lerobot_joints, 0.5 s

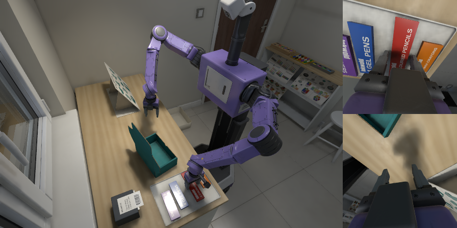R joints 130 37 28 116 -57 -55 15, 442 -218 902, 0 0 -100, 81 -59 0, 64. L joints 104 41 32 102 -76 -47 -28, 446 265 766, 0 0 -100, -100 9 0, 61. Torso joints 783. Base. Camera 812 597 1746, -39 -61 -69, -85 52 2
{"right_j1.pos": 129.5, "right_j2.pos": 36.6, "right_j3.pos": 27.8, "right_j4.pos": 116.1, "right_j5.pos": -56.7, "right_j6.pos": -54.9, "right_j7.pos": 15.2, "right_grip.pos": 68, "left_j1.pos": 104.2, "left_j2.pos": 41.0, "left_j3.pos": 31.5, "left_j4.pos": 102.5, "left_j5.pos": -75.9, "left_j6.pos": -46.9, "left_j7.pos": -27.9, "left_grip.pos": 65, "t1.pos": 782.7, "forward.pos": 0.0, "left.pos": 0.0, "turn_left.pos": 0.0}

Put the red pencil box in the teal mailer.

{"right_j1.pos": 129.5, "right_j2.pos": 36.6, "right_j3.pos": 27.8, "right_j4.pos": 116.1, "right_j5.pos": -56.7, "right_j6.pos": -54.9, "right_j7.pos": 15.2, "right_grip.pos": 68, "left_j1.pos": 102.9, "left_j2.pos": 40.5, "left_j3.pos": 31.4, "left_j4.pos": 101.6, "left_j5.pos": -77.0, "left_j6.pos": -45.4, "left_j7.pos": -27.9, "left_grip.pos": 65, "t1.pos": 782.7, "forward.pos": 0.0, "left.pos": 0.0, "turn_left.pos": 0.0}
